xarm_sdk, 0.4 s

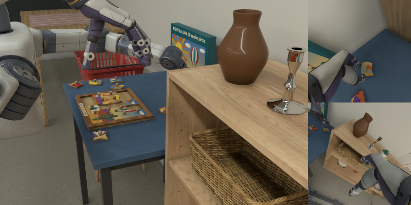R 278 -333 419, 0 0 -100, 100 0 0, 96, tips 15 -12 123, 21 106 124, 4 106 125, -13 107 122, -28 104 102. L 722 118 60, -1 0 -100, -100 -1 1, 14, tips 15 -26 124, 15 -68 125, 7 -43 74, -10 -40 66, -21 -39 60. Camera 108 -967 624, 34 84 -42, 93 -37 0
right.set_servo_cartesian([278.0, -332.8, 418.9, -179.9, 0.0, 90.1])
right.set_gripper_position(850)
right.move_thumb(15.0, -12.1, 123.1)
right.move_index(21.1, 105.7, 124.2)
right.move_middle(3.9, 106.3, 125.3)
right.move_ring(-12.5, 106.7, 121.6)
right.move_little(-28.1, 104.4, 102.2)
left.set_servo_cartesian([721.6, 118.0, 59.9, 179.4, 0.0, -89.6])
left.set_gripper_position(128)
left.move_thumb(14.8, -26.0, 124.2)
left.move_index(15.1, -67.9, 125.4)
left.move_middle(6.5, -43.1, 73.6)
left.move_ring(-10.0, -40.0, 65.9)
left.move_little(-21.1, -38.9, 59.6)

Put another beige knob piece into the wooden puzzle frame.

right.set_servo_cartesian([277.8, -332.4, 419.0, -180.0, -0.1, 90.0])
right.move_thumb(14.9, -12.0, 123.1)
right.move_index(21.1, 105.6, 124.3)
right.move_ring(-12.6, 106.7, 121.6)
left.set_servo_cartesian([736.3, 112.0, 47.3, 180.1, -0.1, -90.1])
left.set_gripper_position(127)
left.move_thumb(14.9, -26.1, 124.2)
left.move_index(15.8, -67.9, 124.7)
left.move_middle(6.5, -43.2, 73.8)
left.move_ring(-10.1, -40.0, 65.8)
left.move_little(-20.7, -38.8, 59.7)
